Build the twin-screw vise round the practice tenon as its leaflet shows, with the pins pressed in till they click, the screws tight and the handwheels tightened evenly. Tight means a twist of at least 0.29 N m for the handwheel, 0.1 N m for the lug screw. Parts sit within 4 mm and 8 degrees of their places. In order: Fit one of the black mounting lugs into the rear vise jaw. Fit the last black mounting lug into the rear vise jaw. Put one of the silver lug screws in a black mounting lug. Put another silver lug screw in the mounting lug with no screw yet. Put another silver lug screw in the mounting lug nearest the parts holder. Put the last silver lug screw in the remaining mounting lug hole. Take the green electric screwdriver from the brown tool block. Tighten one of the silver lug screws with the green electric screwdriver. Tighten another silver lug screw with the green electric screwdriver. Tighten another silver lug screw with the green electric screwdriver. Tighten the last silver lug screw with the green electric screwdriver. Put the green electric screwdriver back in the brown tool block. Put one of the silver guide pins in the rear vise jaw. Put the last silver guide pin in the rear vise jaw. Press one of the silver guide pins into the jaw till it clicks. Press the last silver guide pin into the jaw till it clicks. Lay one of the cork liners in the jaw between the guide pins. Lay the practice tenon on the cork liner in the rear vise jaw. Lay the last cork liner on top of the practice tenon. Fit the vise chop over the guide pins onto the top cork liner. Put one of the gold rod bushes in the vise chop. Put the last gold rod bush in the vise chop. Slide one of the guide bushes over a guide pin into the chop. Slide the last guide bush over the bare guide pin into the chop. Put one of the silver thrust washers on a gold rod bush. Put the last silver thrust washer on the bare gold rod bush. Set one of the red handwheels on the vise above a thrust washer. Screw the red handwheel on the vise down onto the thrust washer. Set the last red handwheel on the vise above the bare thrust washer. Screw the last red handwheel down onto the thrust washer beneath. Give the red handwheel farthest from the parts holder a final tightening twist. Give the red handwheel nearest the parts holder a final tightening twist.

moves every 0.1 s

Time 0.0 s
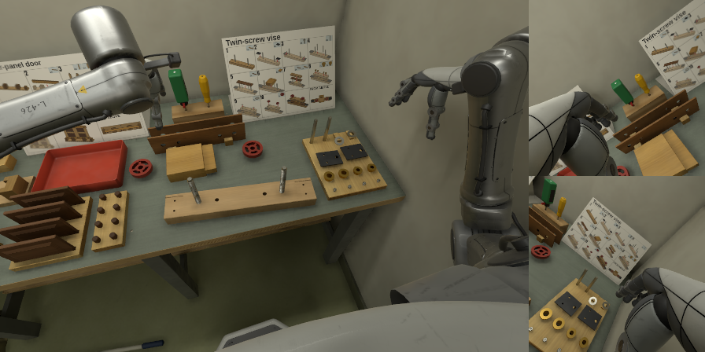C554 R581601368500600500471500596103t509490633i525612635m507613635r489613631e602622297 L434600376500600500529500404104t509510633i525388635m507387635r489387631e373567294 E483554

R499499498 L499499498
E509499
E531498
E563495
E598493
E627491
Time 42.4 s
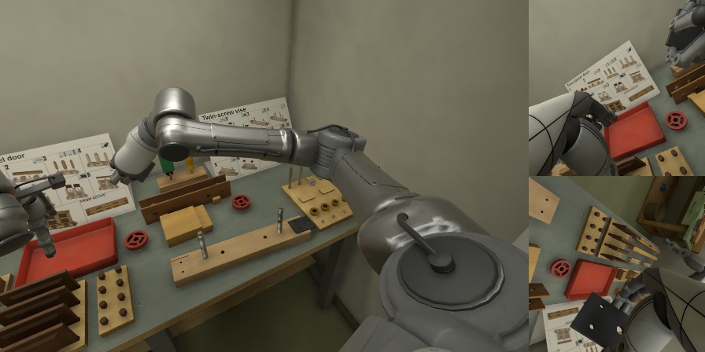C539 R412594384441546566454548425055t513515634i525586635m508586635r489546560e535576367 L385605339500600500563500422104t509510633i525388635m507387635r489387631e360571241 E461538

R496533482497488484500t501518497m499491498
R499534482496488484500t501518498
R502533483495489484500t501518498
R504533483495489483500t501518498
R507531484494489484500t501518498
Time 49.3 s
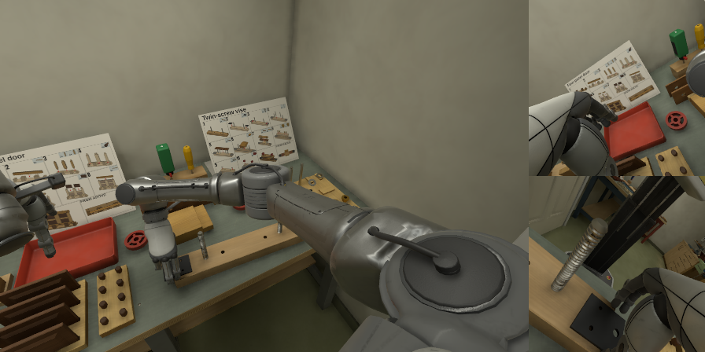C539 R429667357491599495540499408060t512513634i526588635m507589636r489545562e498591354 L385605339500600500563500422104t509510633i525388635m507387635r489387631e360571241 E461538

Rr500497507
Rr500499506
Rm499500500r500500504
Rr500501503
R501495499
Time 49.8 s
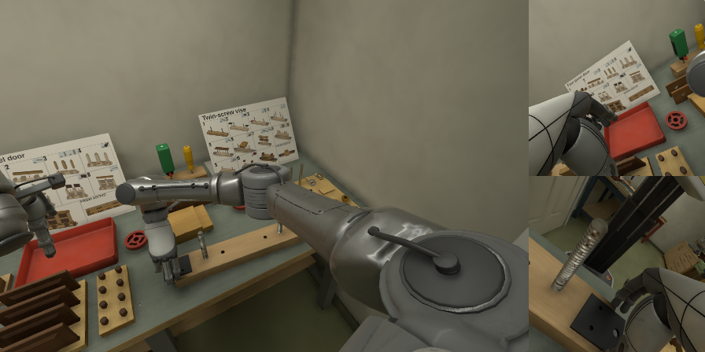C539 R429667357491599495540499408060t512512634i526589635m507589636r489543571e498591354 L385605339500600500563500422104t509510633i525388635m507387635r489387631e360571241 E461538

R501492499
R501493499
hold
hold
R502499500500501499500t500502500i500498500m500498500e495496499
R504499500501502498500t501505500i500495500m500495500
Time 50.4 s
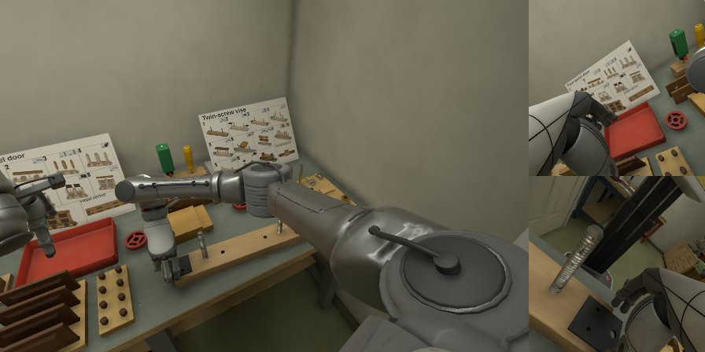C539 R429665357491599495539499408060t512512634i526589635m506589636r489544571e499590354 L385605339500600500563500422104t509510633i525388635m507387635r489387631e360571241 E461538

R505499501t501508500i500491500m500491500
R505499500501502498500t502510500i500490500m500489500
R505499501501502498500t502511500i500489500m500489500
R505499501501502498500t502510500i500489500m500489500
R505499501501502498500t501509500i500494500m500494500
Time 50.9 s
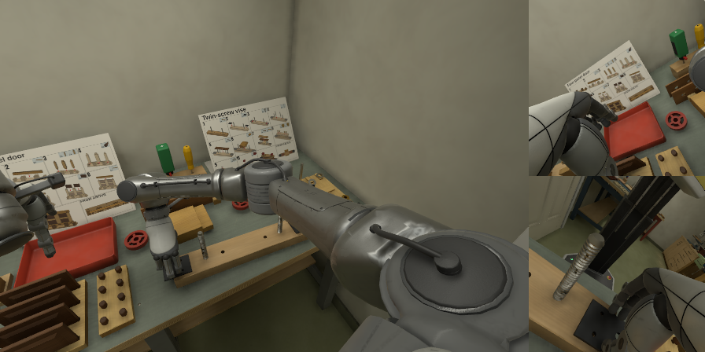C539 R431665358494600497536500407031t515526634i526574636m506574636r489544571e500589355 L385605339500600500563500422104t509510633i525388635m507387635r489387631e360571241 E461538

R505499501501502498500t500503500i500496500m500496500
R505499501501502498500t500503500
R505500501501502498500t500503499i499496499m500497499
R505500500501502498500t500501500i500499500m500499500
R504499500501502499500
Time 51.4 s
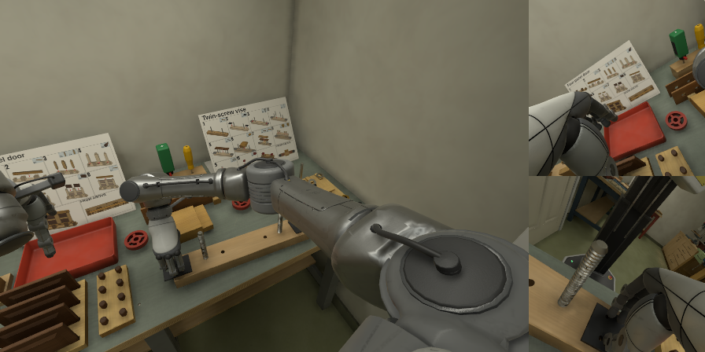C539 R434665359498600499533500405020t516532634i525568635m506569635r489544571e501589356 L385605339500600500563500422104t509510633i525388635m507387635r489387631e360571241 E461538

R504499501501502499500
R504499501501502498500
R504499500
hold
R501499499
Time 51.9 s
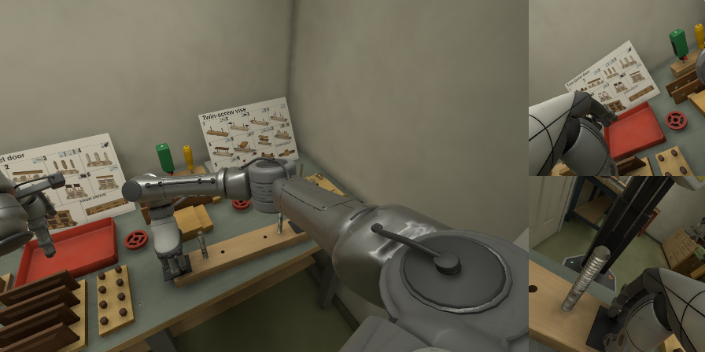C539 R435665360500600500530500405022t515531634i526569636m506569636r489544571e502589356 L385605339500600500563500422104t509510633i525388635m507387635r489387631e360571241 E461538

Rt500501500
hold
R501501499
R501504499
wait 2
Rt500499500
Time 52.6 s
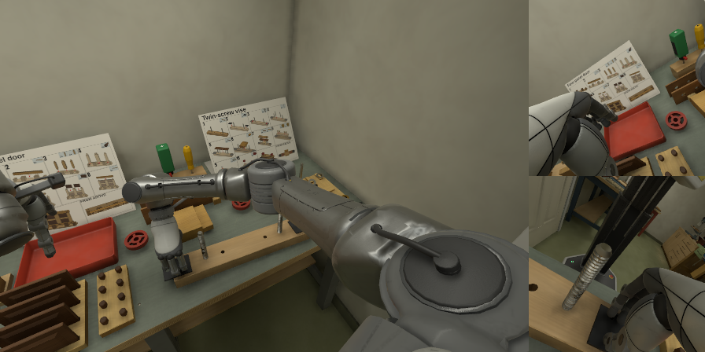C538 R435666360500600501530501405021t516532634i526569636m506569636r489544571e501590356 L385605339500600500563500422104t509510633i525388635m507387635r489387631e360571241 E461538

R501501499499501500500
hold
hold
hold
hold
Rt500498501
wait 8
Rt500497501
R502500500
hold
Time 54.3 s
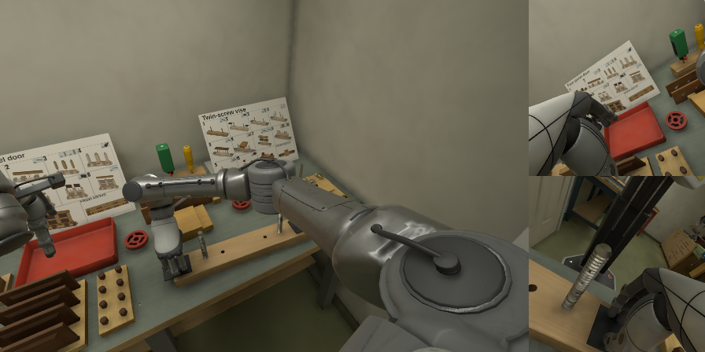C538 R435666360500600500529500404021t515532635i526569636m506569636r489544571e501590356 L385605339500600500563500422104t509510633i525388635m507387635r489387631e360571241 E461538

R502501500
R502501500
Rt500497500
R502501501
hold
R502500500
hold
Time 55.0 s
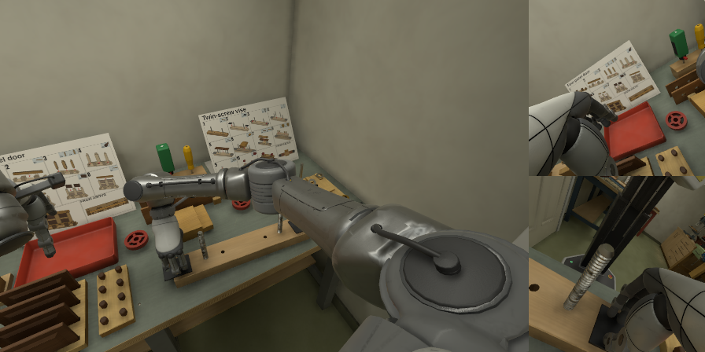C538 R435666360500600500529500404021t515532634i526569636m506569636r489544571e502590356 L385605339500600500563500422104t509510633i525388635m507387635r489387631e360571241 E461538

hold
hold
R501495499
R501492499
R501490500t500499500
R502491499t500502500
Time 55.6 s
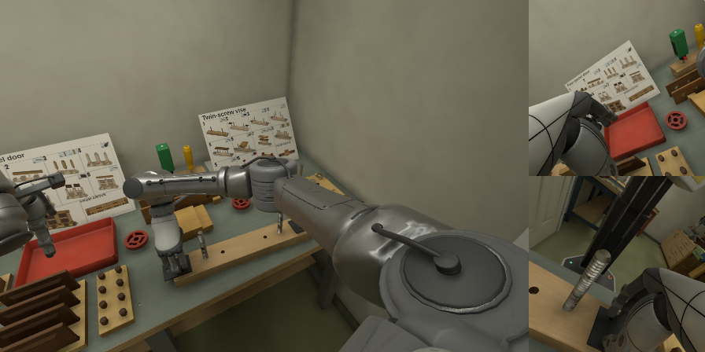C539 R435664360500600500529500404024t515529635i526569636m506569636r489544571e502589357 L385605339500600500563500422104t509510633i525388635m507387635r489387631e360571241 E461538

hold
hold
hold
R500502499
R500504498
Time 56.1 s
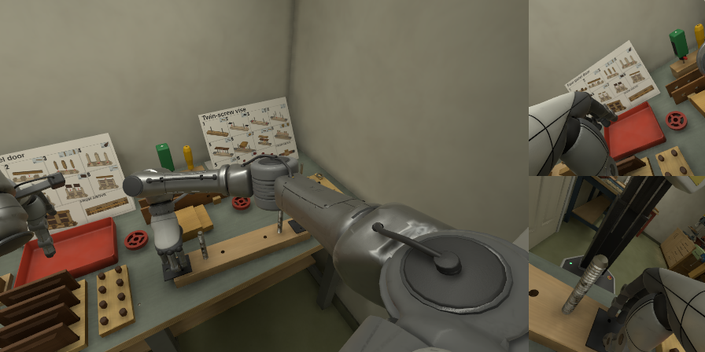C539 R436663360500600500529500404021t515531635i526569636m506569636r489544571e503588357 L385605339500600500563500422104t509510633i525388635m507387635r489387631e360571241 E461538

R501506498
R501506498
R501506498
R501506498
hold
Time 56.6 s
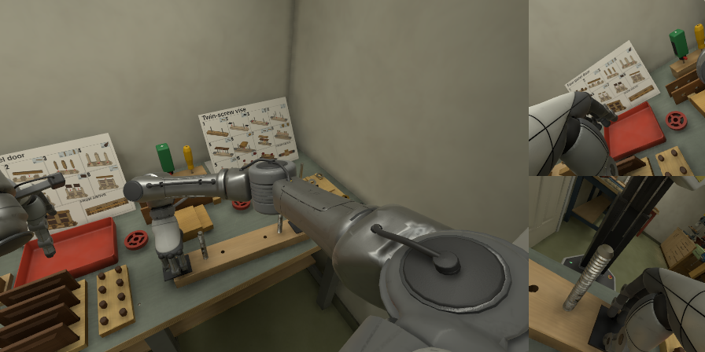C539 R435666360500600500529500404021t515532634i526569636m506569636r489544571e502590356 L385605339500600500563500422104t509510633i525388635m507387635r489387631e360571241 E461538

hold
hold
hold
hold
hold
R501501498
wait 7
R502501498t500499500
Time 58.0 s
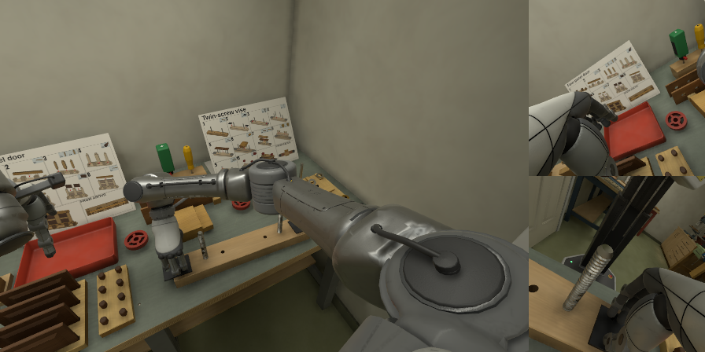C539 R435666360500600500529500404021t515532634i526569636m506569636r489544571e502590356 L385605339500600500563500422104t509510633i525388635m507387635r489387631e360571241 E461538

hold
hold
R503501498
hold
R503501499t500501500
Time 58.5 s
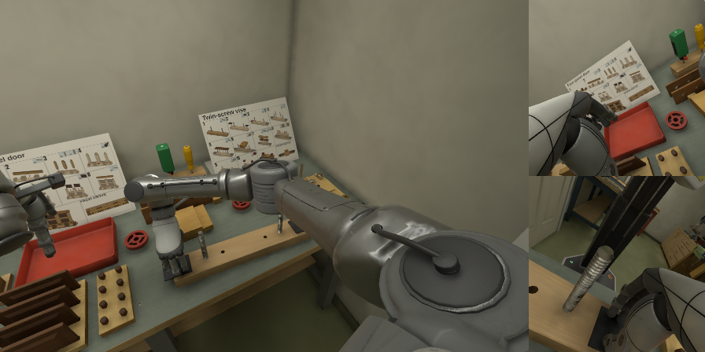C539 R436666360500600500530500404022t515530634i526569636m506569636r489544571e503590356 L385605339500600500563500422104t509510633i525388635m507387635r489387631e360571241 E461538

R503501499
hold
hold
Rt500502500
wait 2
R502496499500500500500t500502499
R502493499
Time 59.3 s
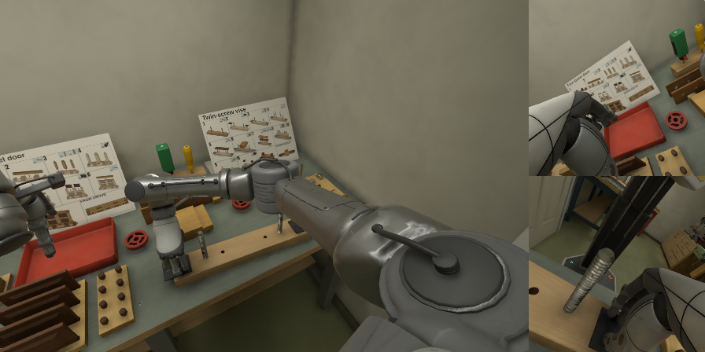C539 R436665360500600500530500405020t516533634i526569636m506569636r489544571e503590357 L385605339500600500563500422104t509510633i525388635m507387635r489387631e360571241 E461538

R502491499t500500499
R501491498t500499501
Rt500499501
hold
R501499499
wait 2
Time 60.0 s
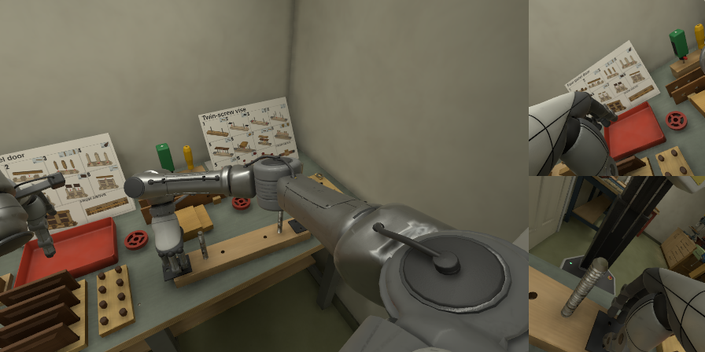C539 R436663359500600500530500404021t515532634i526569636m506569636r489544571e504589357 L385605339500600500563500422104t509510633i525388635m507387635r489387631e360571241 E461538

R500501499
R500504499
R499506499
R499506499500499500500
R499506499
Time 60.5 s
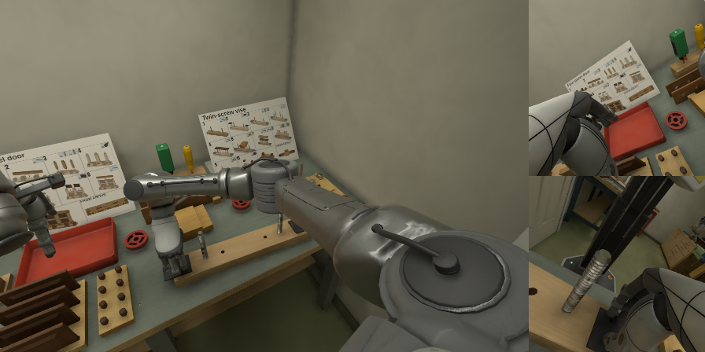C539 R436665359500600500530500405021t515532634i526569636m506569636r489544571e503590356 L385605339500600500563500422104t509510633i525388635m507387635r489387631e360571241 E461538

R500505499
R500503499
Rt500499500
hold
hold
Rt500498500
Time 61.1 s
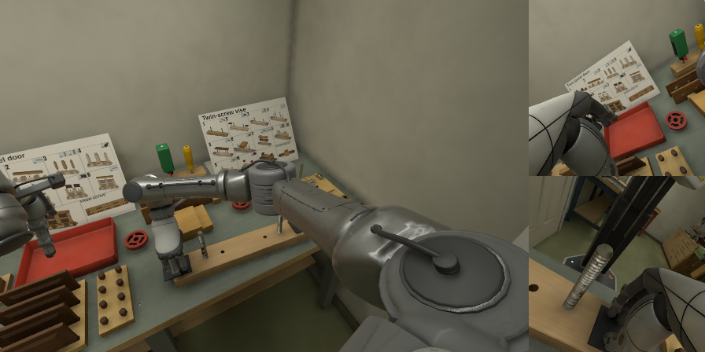C538 R435666360500600501530501405020t516533634i526569636m506569636r489544571e502590356 L385605339500600500563500422104t509510633i525388635m507387635r489387631e360571241 E461538

hold
hold
Rt499497501
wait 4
Rt499497501
hold
Rt499496501
hold
hold
hold
R501501498
R502501498t499495501
hold
R502501499
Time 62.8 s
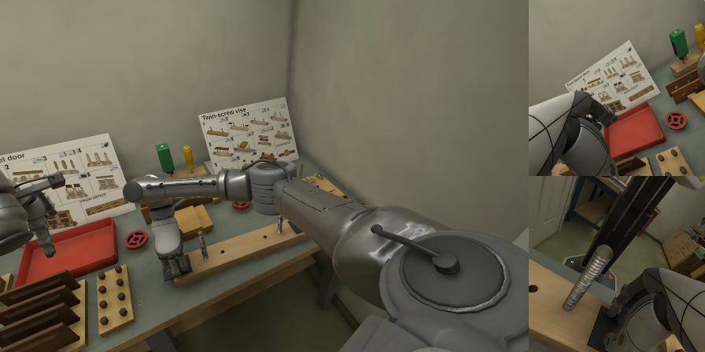C538 R435666360500600501530500405021t515531634i526569636m506569636r489544571e502590356 L385605339500600500563500422104t509510633i525388635m507387635r489387631e360571241 E461538

R503502499
hold
R503501499
R503501499
hold
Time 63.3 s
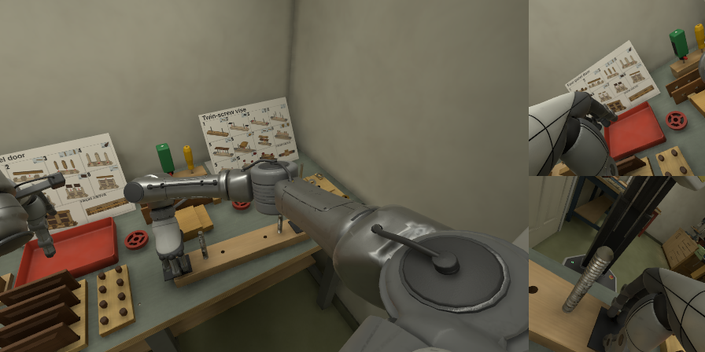C538 R436666359500600500531500405023t515530635i526569636m506569636r489544571e503590356 L385605339500600500563500422104t509510633i525388635m507387635r489387631e360571241 E461538

hold
R502496499t500499500
R502493499
R502491500t500501500
R501491499t500502500
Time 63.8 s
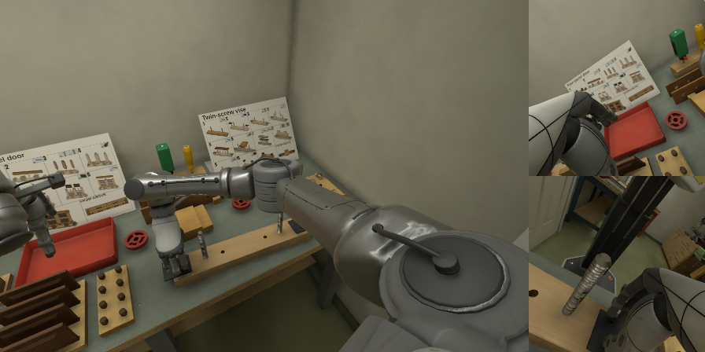C539 R436664359500600500530500405024t515529635i526569636m506569636r489544571e504590357 L385605339500600500563500422104t509510633i525388635m507387635r489387631e360571241 E461538

Rt500502500
hold
R501499499
Rt500501500
Rt500500499i500501500m500501500
Rt499496500i500505500m500505500
R502500499t499493500i500508500m500508500
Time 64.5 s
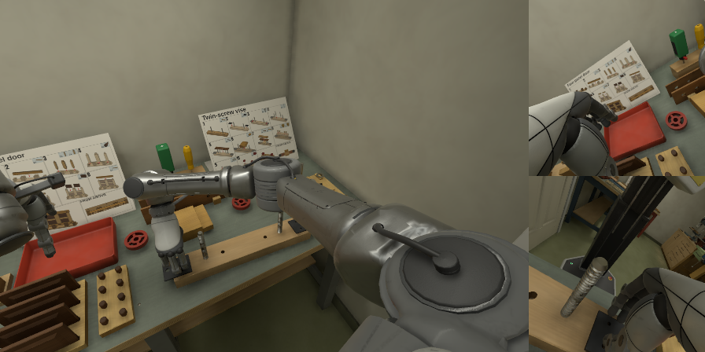C539 R436663359500600500530500405026t515529634i526572636m506572636r489544571e504589357 L385605339500600500563500422104t509510633i525388635m507387635r489387631e360571241 E461538

Rt498490500i500510500m500510500
Rt498489500i500511500m500511500
Rt498489500i500511500m500511500
Rt498489500i500511500m500511500
Rt498489500i500511500m500511500
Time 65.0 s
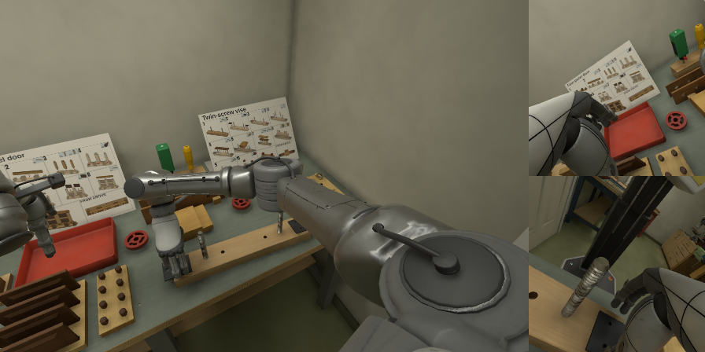C539 R437663359500600500530500405060t512513635i526589636m507589636r489544571e504589357 L385605339500600500563500422104t509510633i525388635m507387635r489387631e360571241 E461538

Rt499491500i500509500m500509500
hold
hold
hold
hold
R498502497
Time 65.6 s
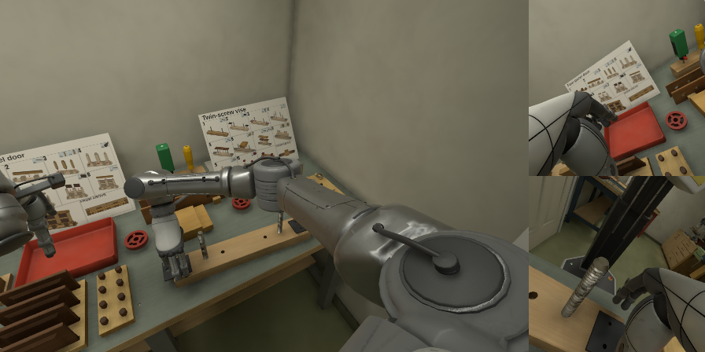C539 R437663359500600500530500405074t511506635i526596636m507596636r489544571e504589357 L385605339500600500563500422104t509510633i525388635m507387635r489387631e360571241 E461538

R496504495
R496505494
R498505496
R500505497
R501505498
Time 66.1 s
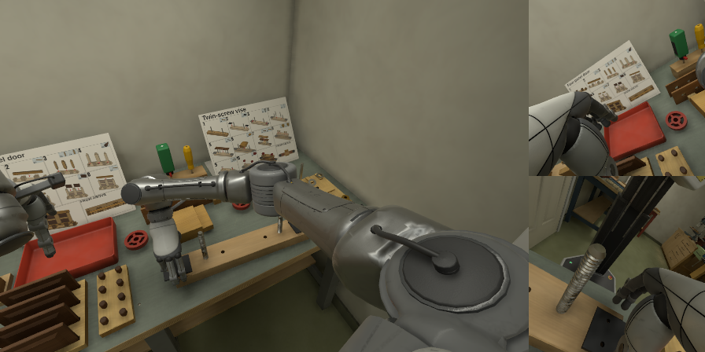C539 R435666358500600500530500405074t511506635i526596636m507596636r489544571e502591356 L385605339500600500563500422104t509510633i525388635m507387635r489387631e360571241 E461538

R501503499
hold
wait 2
R501498498
R501498497
R502499497
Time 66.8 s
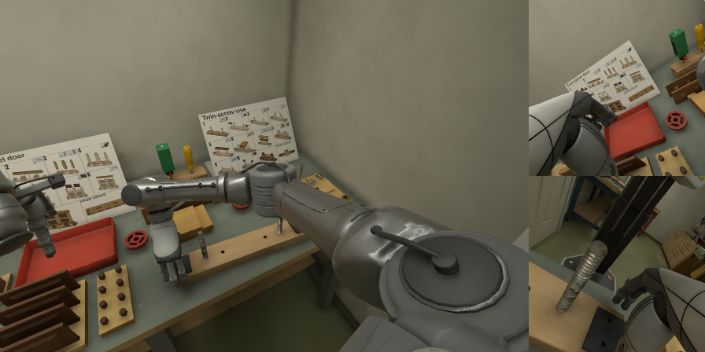C539 R435667357500600500530500405074t511506635i526596636m507596636r489544571e502591355 L385605339500600500563500422104t509510633i525388635m507387635r489387631e360571241 E461538

R502499497
R502499497
R502499497
R502499497
R501499498t500500499
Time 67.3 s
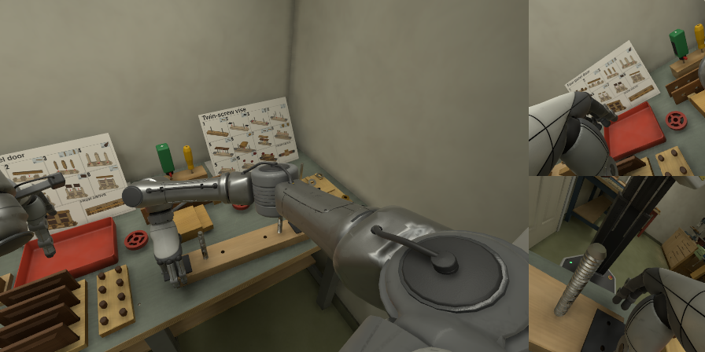C539 R435667356500600500530500405075t511505634i526596636m507596636r489544571e503592356 L385605339500600500563500422104t509510633i525388635m507387635r489387631e360571241 E461538

hold
hold
R500495500
R500490501
R501486500
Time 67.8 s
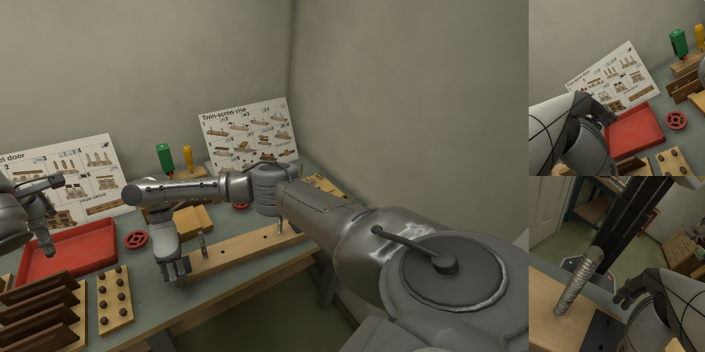C539 R435665357500600500530500405074t511505634i526596636m507596636r489544571e503591356 L385605339500600500563500422104t509510633i525388635m507387635r489387631e360571241 E461538

R502485499
R502486498
R502488498499500500500
R501493498
hold
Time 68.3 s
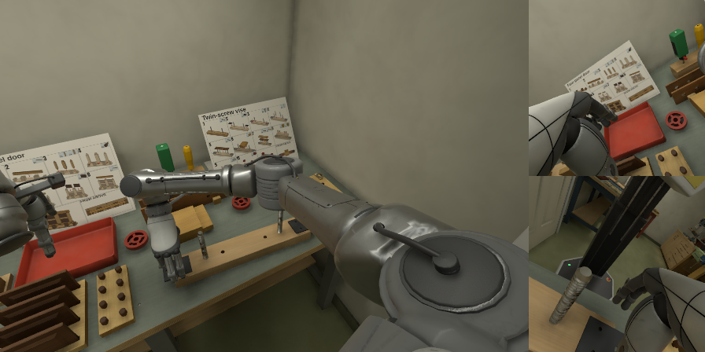C539 R436660356500600500530500405075t511505634i526596636m507596636r489544571e505589358 L385605339500600500563500422104t509510633i525388635m507387635r489387631e360571241 E461538

hold
R501499499
hold
Rt500498500i499503500m500495498
Rt499494501i496508501m499476489
Rt498489501i493513500m499459470
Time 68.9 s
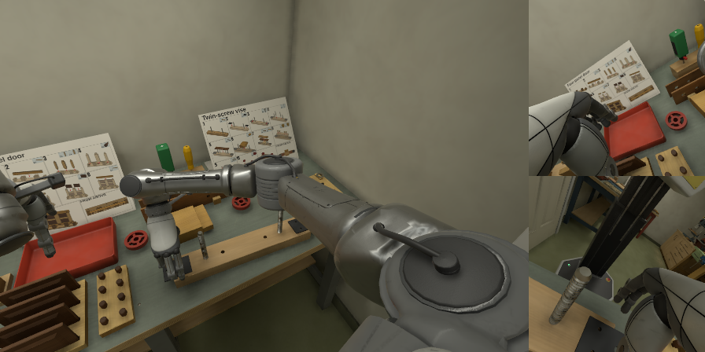C539 R435659356500600499530499405074t510501634i523603636m506580629r489544571e505589358 L385605339500600500563500422104t509510633i525388635m507387635r489387631e360571241 E461538

Rt498487499i493512498m500459457
Ri494507498m500476458
Ri498504499m500491478
Ri498501500m501497492
Rm501500496
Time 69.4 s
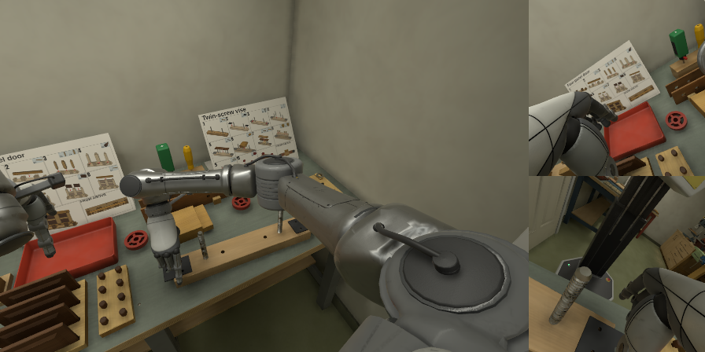C539 R435659356500600499530499405073t509490633i517612634m506546584r489544571e505589358 L385605339500600500563500422104t509510633i525388635m507387635r489387631e360571241 E461538

R501497499t501505501i499498501
R501490499t501508501i499495501
R501480501t502511501i500492501m500500499
R502472507501502500500t502510500i500491500e500483507
R502468512502503500500t502510499i500495499
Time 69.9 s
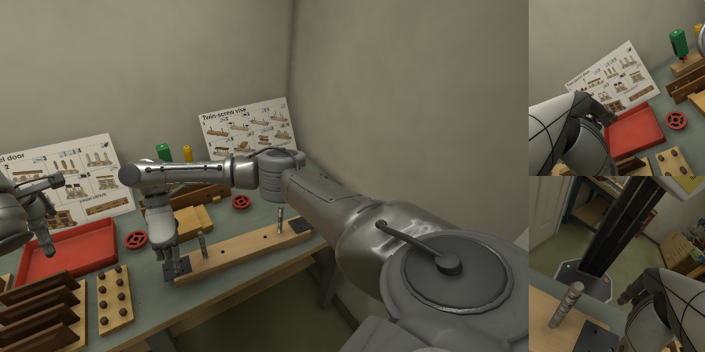C539 R436651358500600501529500404054t511503634i516600637m507547580r489544571e506585360 L385605339500600500563500422104t509510633i525388635m507387635r489387631e360571241 E461538

R502472517505508498500t502510495i500497498
R502478520509513497500t503511492i500496499
R503486524511516496500t503510490i500493497
R503489528512516496500t502510492i500490493
R503491530512516496500t502510496i500490490
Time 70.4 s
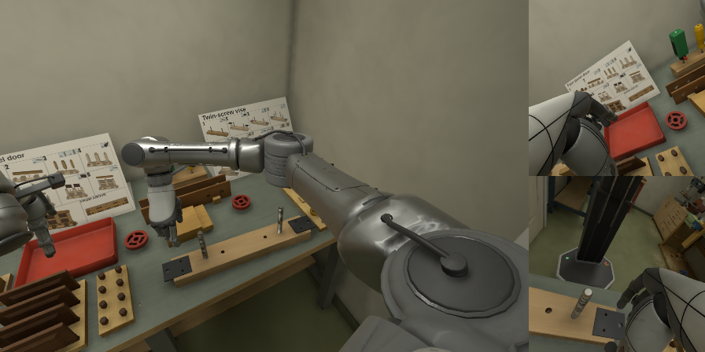C539 R437642371508598516506516401031t515520623i516588631m507547580r489544571e509577363 L385605339500600500563500422104t509510633i525388635m507387635r489387631e360571241 E461538

R503491531512516497500i500490491
R504491530512515497500i501491495
R505491530512515496500i501490498
R506491529512516497500t500501500i501490500
R507491527511517498500t500502500i500495500
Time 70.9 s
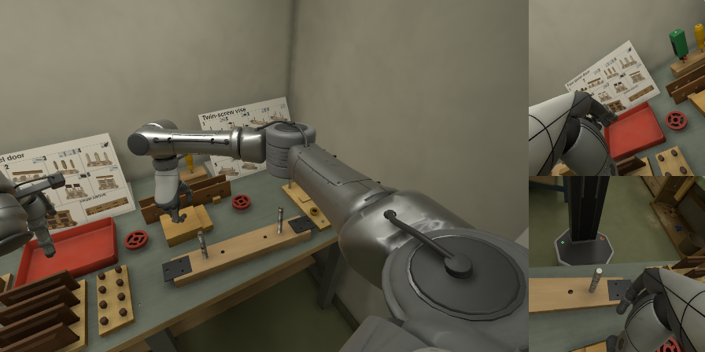C539 R439638388521593532480536409018t516525622i517573624m507547580r489544571e510572365 L385605339500600500563500422104t509510633i525388635m507387635r489387631e360571241 E461538

R508489527510517498500t501504500i501495500
R509489526510517498500i501496500e500489502
R510489526510518498500t501505500
R511489526510518498500t500501500
R511489525510517498500t500504499i500495498m500500499r500500499
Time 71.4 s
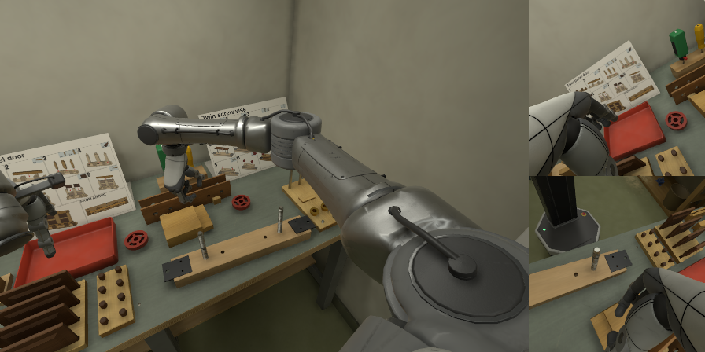C539 R444633402535586538456551426011t516530622i518569624m507547580r489544571e513567366 L385605339500600500563500422104t509510633i525388635m507387635r489387631e360571241 E461538

R512489525510517498500t500501500i499500500m499500500r500500501
R513490523510518498500t500502500
R513490522509518499500i500502501m500500501r500500501
R513490521508518499500i500501500
R514490520508518499500
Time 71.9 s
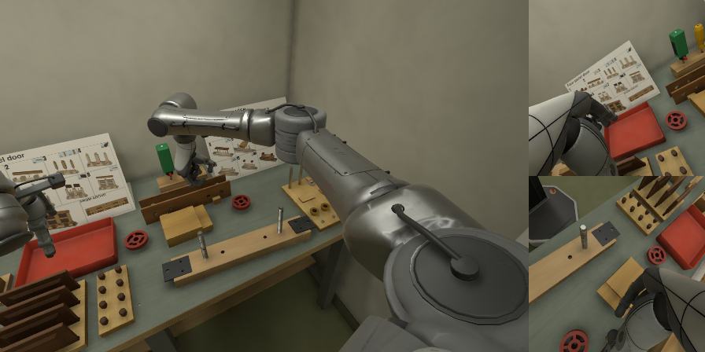C539 R451628415550579536438562452009t517532622i518569624m507547580r489544572e515565367 L385605339500600500563500422104t509510633i525388635m507387635r489387631e360571241 E461538

R515490519509518499500
R516490519509518500500
R517490519508518500500
R518491518508518500500
R518491517508518500500
